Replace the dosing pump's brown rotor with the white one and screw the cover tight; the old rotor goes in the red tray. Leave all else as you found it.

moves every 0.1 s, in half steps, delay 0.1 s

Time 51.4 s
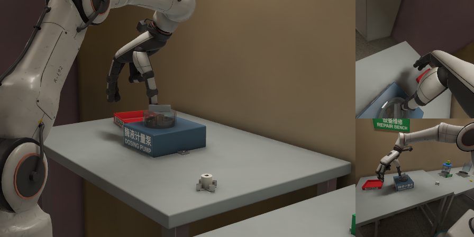C513 R468567615500600500423500564125t516494676i534640678m509640678r486557594l470555584e451494503

R536498439500516500500t506498500
R567498466500518500500t505497500
R580500499500516500500t503494499
R569500538500516500500t500494499
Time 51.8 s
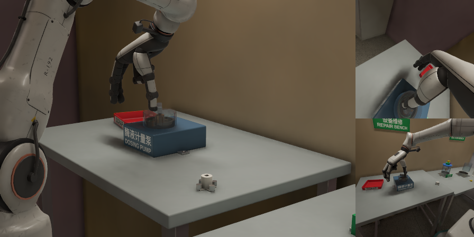C513 R474566606500600500430500571122t523497677i534640678m509640678r486557594l470555585e451490497

R545500562498516500500
R506498571500514498500t495495499
R470498564502512498500t493498499
R445496533502512498500t491504500
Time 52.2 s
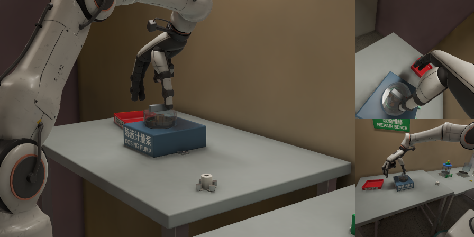C513 R482566619499600499440501580134t527485675i534640678m509640678r486557594l470555585e456498507

R436496500502514498500t493508501
R447494461504514498500t499513503
R471494437504516500500t506512503
R512496429502518502500t512505503
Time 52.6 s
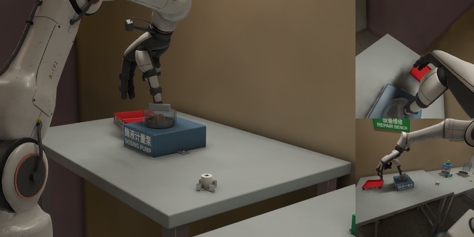C513 R473566618501600500448501585123t510496676i534640678m509640678r486557594l470555585e448490498

R551498444500518502500t510499501
R576498477500516502500t507494500
R579498511498516500500t503493499
R560500548498516498500t498492498
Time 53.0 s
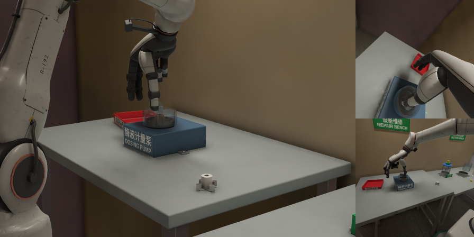C513 R483565610499600500459499591118t527500678i534640678m509640678r486557594l470555585e451489495

R532500567500514498500t494491498
R494498568502512498500t489495499
R459494551502514498500t489502500
R436494518502514498500t492508501
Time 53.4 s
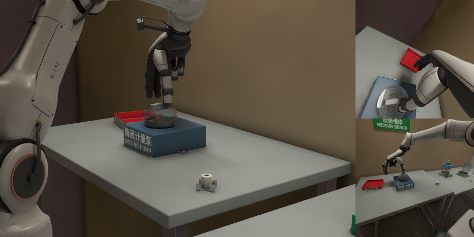C513 R488566621499600499469501595135t526484675i534640678m509640678r486557594l470555585e454494502

R435494482502514498500t498512502
R458494448502516498500t505512503
R488496429502516500500t511505502
R530498430502516500500t511498501
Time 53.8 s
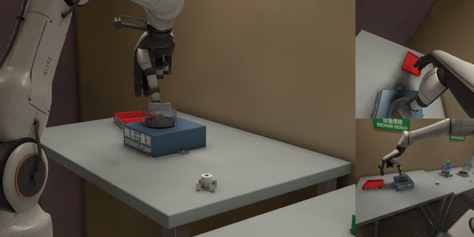C513 R478565618501600499480501598119t515500677i534640678m509640678r486557594l470555585e445487492

R563498447500516502500t507493500
R572498478498516502500t503492499
R557500495498514500500t499492499
R520500480t496492499
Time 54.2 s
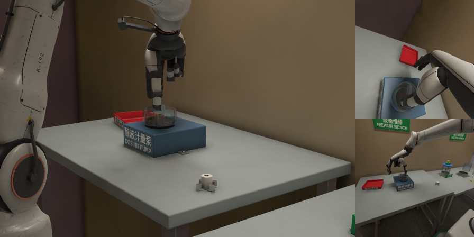C513 R488565611499600500491500600120t527499678i534640678m509640678r486557594l470555585e447486489

R492496455t495495499
R481494440t496499500
R483496446t498502500
R489498469
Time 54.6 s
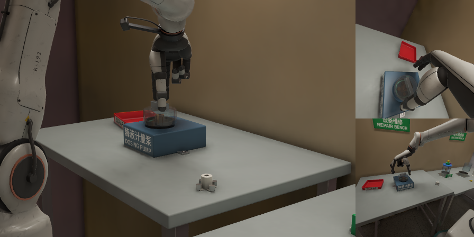C513 R489565602500600500494500600128t522491677i534640678m509640678r486557594l470555585e443482481

hold
hold
hold
hold
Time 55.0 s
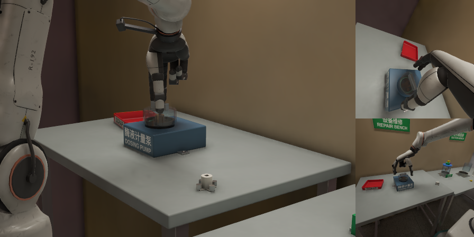C513 R488565600500600500494500600126t522493677i534640678m509640678r486557594l470555585e443482480

R500510498500516500500t499501500m500499500
R500524498500532500500t499506500i500495500m500493500
R498528498502538500500t500512500i500489500m500488500
R500522498502536498500t500511500m500488500
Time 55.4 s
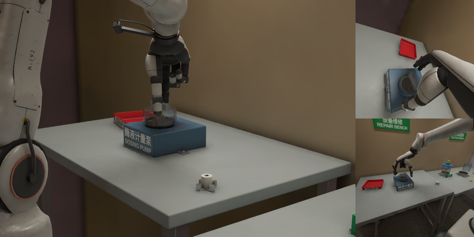C513 R488569600499600499509501600118t521497677i534637679m509636678r486557594l470555585e441481479

R498512498500530498500t500511500i500490500m500488500
R498502498500520498500t500510500i500490500m500488500
R500498498500510498500t500510500i500490500m500488500
Rt500509500i500490500m500499500
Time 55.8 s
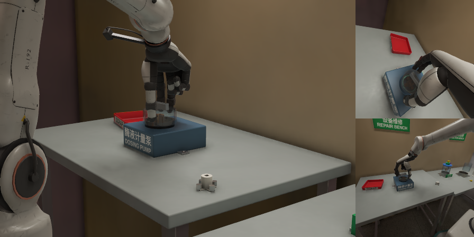C513 R488571600500600500528500596089t521511677i534623679m509621678r486557594l470555585e439481478

Rt500509500i500489500m500501500
Rt500505500i499499500m500496499r500500499
Rt501520498i498492499m500486498r500500496l500501497
Rt502536494i498484498m500479496l501500496
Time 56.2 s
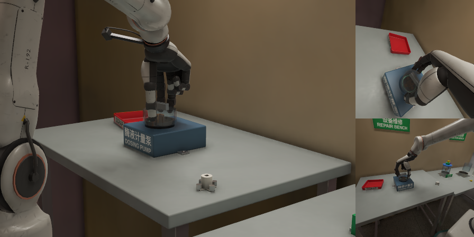C513 R488571600500600500529500596084t522515677i534619679m509620678r486557593l470555585e439481478

Rt502540493i498480498m499478496r500500496l501501496
Rt502542492i498478498m499476495r500500496l501501496
R500496498m500475495r500500496
R500494498500492500500r500501496l500501497
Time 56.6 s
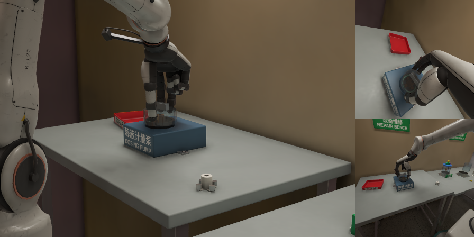C513 R488571600500600500528500596081t522516677i534618678m508619678r486557588l470557579e439481478

R500492496500482500500m500476495r500501496l500501497
R500490496500470502500
R500490496502460502500r500501496l500501497
R500490496502452500500
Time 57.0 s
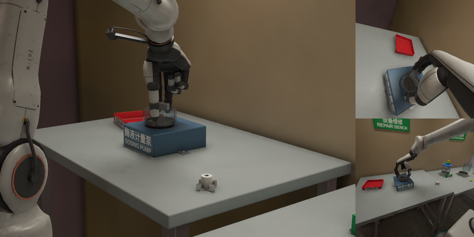C513 R488571600500600500508500600081t522516677i534618678m508619678r486558583l470558575e441482480

R500492498500446500500r499501497l500501497
R500492498500442502500
R500490498502436502500r499502498
R500492498502432502500
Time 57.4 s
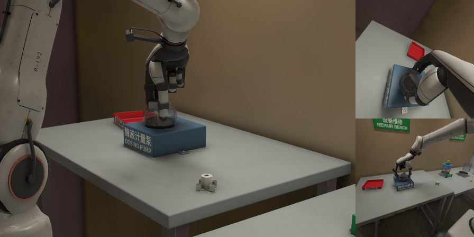C513 R488571600501600500471501596081t522516677i534618678m508619678r486559580l469559573e446484484

R500492498500430502500
R500492498500430504500
R500498498498430504500
R500498500498434502500
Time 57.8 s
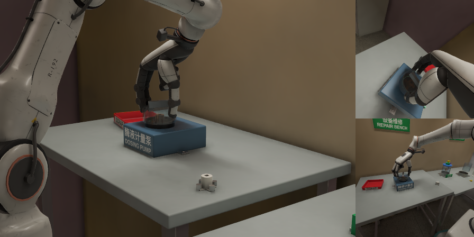C513 R488570600501600501423500564081t522516677i534618678m508619678r485560579l469559572e458493498

R498494500498442502500
R498494498498462502500
R498496498498484502500
hold
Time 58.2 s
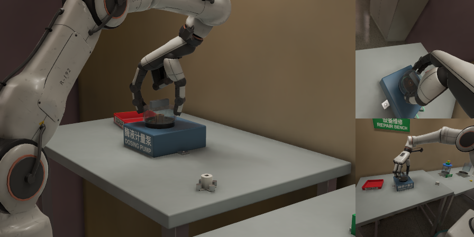C513 R489569600501600501408500539081t522516677i534618678m508618678r485560579l469559572e463501507

hold
R498496498
R498486498
R501474494
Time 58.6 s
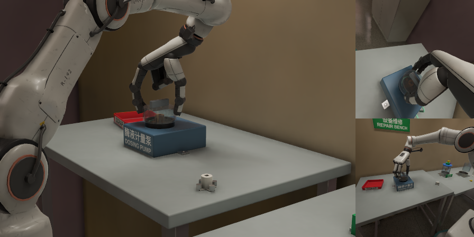C513 R488569600500600500408500539081t521516677i534618678m508618678r485560579l469559572e463501507

R514462477500502500500
R534458455500508500500
R552464432500516500500
R563478419500520502500
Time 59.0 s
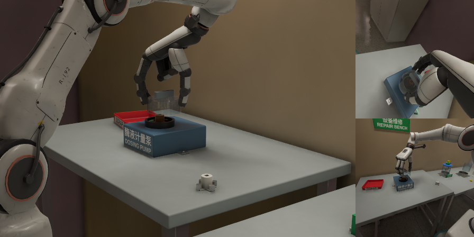C513 R493562594500600500409500542081t521516677i534618678m508618678r485560579l469559572e463499504

R570490410500522502500t501542491
R570498412498522500500
R568510412498524500500
R564526415498524500500
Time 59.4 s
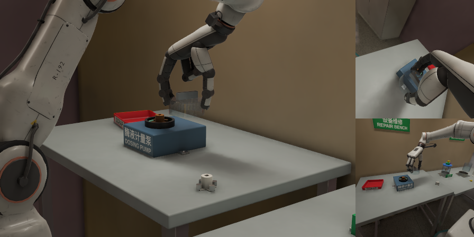C513 R510561573499600501419499559081t520516676i534618678m508618678r485560579l469559572e464491489

R555550427498522498500
R546570438498522498500
R532584457498520500500
R518584476498514498500
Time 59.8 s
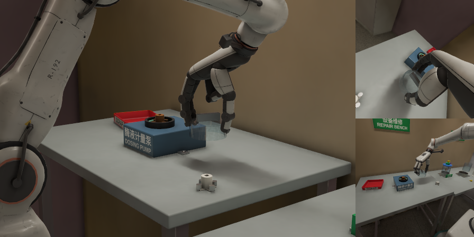C513 R520575560499600500430499572081t520516676i534617678m508618678r485560579l469559572e465490483

R505568490500508498500
R498548496
R498530498500500498500
R498520500
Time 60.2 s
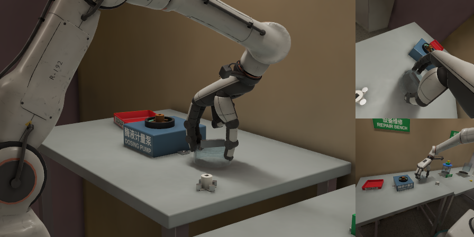C513 R521587559499600500433499574081t520516676i534617678m508618678r485560579l469559572e467490483

hold
R498500498t504542492
hold
hold
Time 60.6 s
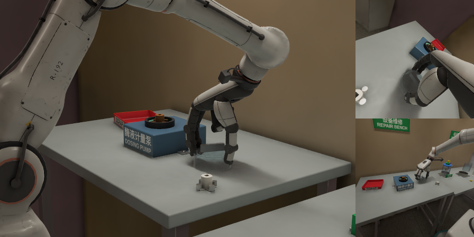C513 R521588559500600500433500574081t521516676i534618678m508618678r485560579l469559572e467491483

R500498498t502532496i499484499m500482497
R500496498t500511500i500495500m500494500
Rt500499500i500501500m500501500
R498496500t500499500i500502500
Rt500499500i500502500m500502500
R498496500t500499500i500502500m500502500
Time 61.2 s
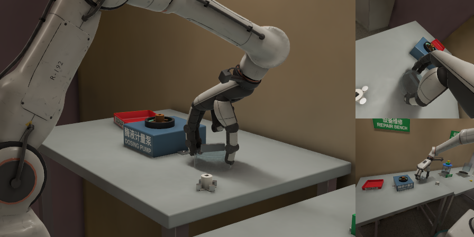C513 R521588559500600500433500574086t521513677i534619678m508620678r485560579l469559572e467491483

R498488498t500495500i500505500m500505500r500499502l500499502
R498474498t501490500i499510500m500510500r501496504
R498450500t501492500i500508500m500508500r500498508l501497507
R495430506t501497500i500503500m500503500r500499506l501499505
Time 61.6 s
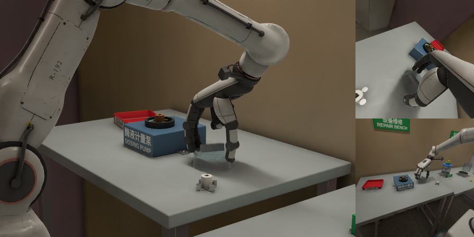C513 R521584559500600500433500574101t521506677i534627679m508628678r486558583l468558574e465490482

R484416521500502500500m500498500r500500504l502497505
R469416537500504500500t500501500r500500503l501498504
R453430558500506500500r500500503l501498504
R439450573500506500500r500500503
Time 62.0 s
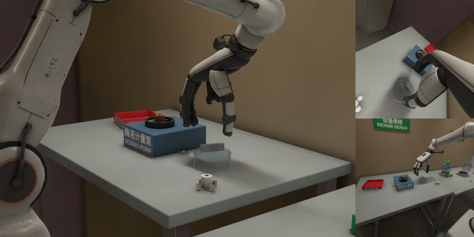C513 R516567565500600500434500575102t521505677i534628678m508628678r486557589l470554581e460487482

R435474580500506500500r500500503l500501502
R432486582500506500500r500500503
R432496584502506500500l500501502
R433498580502506500500
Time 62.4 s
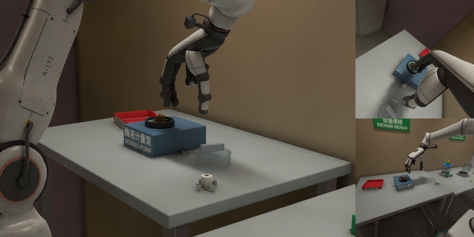C513 R502562583500600499438501578102t521505677i534628678m508628678r486557593l470555584e456487487

R437500573504506500500
R448500562504504500500
R466500541
R480500524504502500500
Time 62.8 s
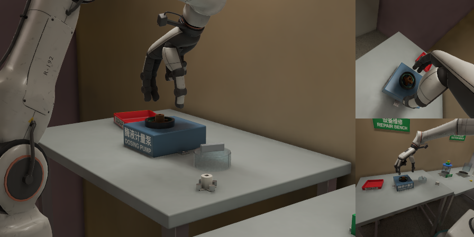C513 R490562598500600499440501580102t521505677i534628678m508628678r486557594l469555585e454489492

R491498509
hold
hold
hold
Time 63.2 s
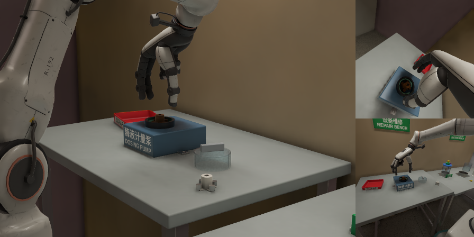C513 R488562600500600500441500581102t521505677i534628678m508628678r486557594l469555585e453489492

hold
R500508496t500503500i500499500m501497500
R502516496t500509500i500494500m501492500
R502522496t500512500i500490500m500488500
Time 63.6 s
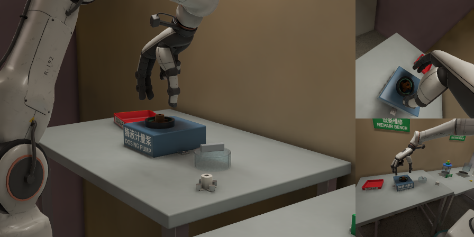C513 R488563600500600500441500581101t521505677i534628678m509627678r486557594l469555585e453488492

R500520496t500512500i500490500m500488500
R500520496t500511500i500490500m500488500
R500520496t500510500i500489500m500487500
R500522496t500509500i500488500m500487500
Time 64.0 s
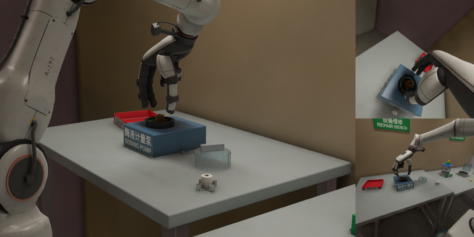C513 R489567600500600500441500581074t522519677i534616678m509612678r486557594l469555585e454489492

R500520498t500509500i500487500m500487500
R500516498t500509500i500486499m500487499
R500514498t500509500i500486499m500487499
R500508498t500510500i500487500m500487500
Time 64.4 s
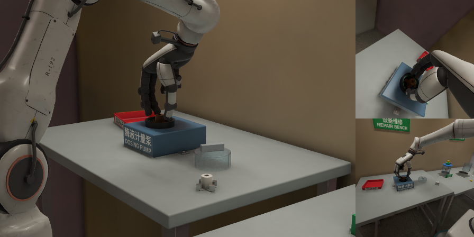C513 R489573600500600500441500581042t522532677i534597678m509593678r486557594l469555585e454489493

R500504498t500510500i500489500m500489500
R500506498500500500500t500512500i500489500m500501500
Rt500513500i500494500m500502499
R500506496t500512500i499500500
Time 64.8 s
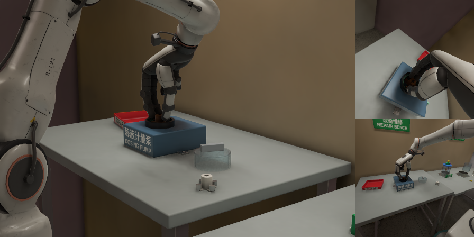C513 R489573600500600500441500581021t522543677i534584678m509586678r486557594l469555585e454490494

Rt500506497i498496498m499492498r500500499l501500499
Rt502519492i497488495m499484495r500500496l501501496
Rt504532485i497480492m499478491
Rt504536484i497481492r500500496l501501496
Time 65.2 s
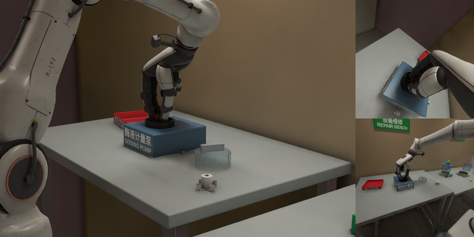C513 R489574600500600500441500581016t521546676i533583678m509585678r486557592l470556583e454490493

Rt504539484i496481493m499480491r500500496l501501496
Rr500500496
Rr500501496l500501497
Rr500501496l500501497
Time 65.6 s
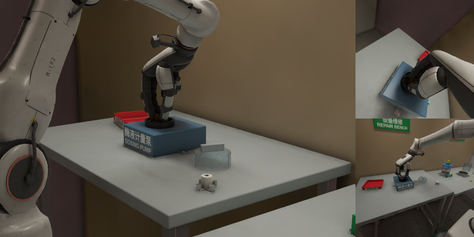C513 R488574600500600500441500581015t521546676i533581677m509583678r486557586l470557578e454489494

hold
R502494496i497482493m498480491r499501496l500501497
R502488496
R502478496
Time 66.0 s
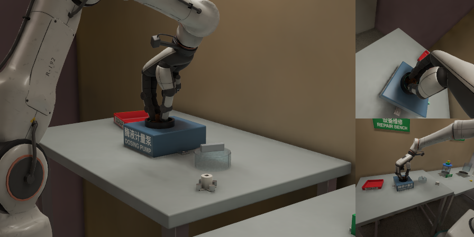C513 R488574600500600500441500581013t521547676i534580677m509583678r486558582l470559574e454490494

R502462496t504536484r500502498l500501498
R500444498
R497424510500504498500
R494414528500508498500
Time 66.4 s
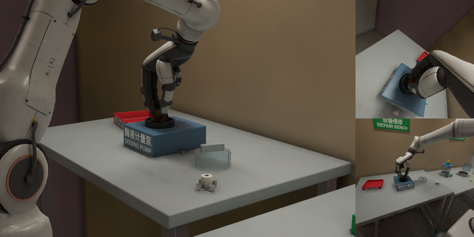C513 R489567600500600500442500581012t522548676i534581677m508583678r486560580l469560572e453489492

R483432557500516500500t503533487i496484494m500482491r499501499
R475454580500522500500t503534486m500481491
R471470596500526500500t503536485i496482493m499480490
R469484600502528500500r500501500
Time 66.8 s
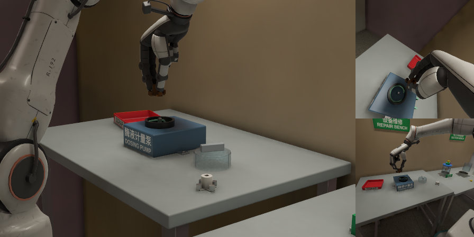C513 R485553614500600499452501588013t523548676i534581678m509583678r485561579l469560572e453493500

R469494600502528498500
R471496600502528498500
R471500600504528498500
R471508600504526498500
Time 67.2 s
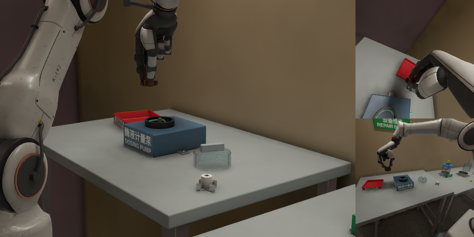C513 R479552633500600498469502595012t523548676i534580678m508582678r486561579l469560572e453499510

R469522598504528498500
R474540592504528498500
R477560578504526498500t502535485i496483493
R483576561504524498500
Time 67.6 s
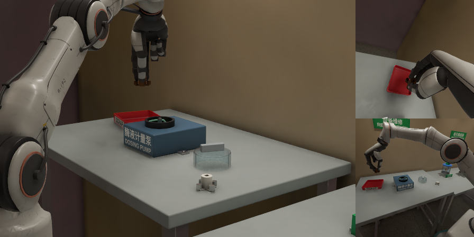C513 R473558656500600499492501600012t523548676i534580678m508582678r486561579l469560572e450518529

R489578537504518498500
R494570520502512498500
R497550506
R498532500
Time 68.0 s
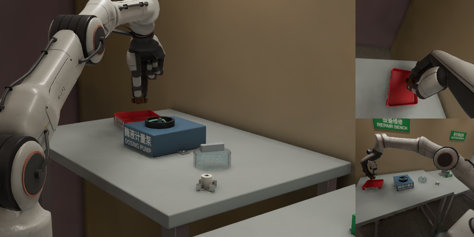C513 R470574663500600499504501600012t522548676i534581678m508582678r486561579l469560572e448520531

R500512498
R500502498502500500500t500532487i497484494m500481491
Rt499526491i497488496m500485493r500501499
Rt499524492i497489496r500500499
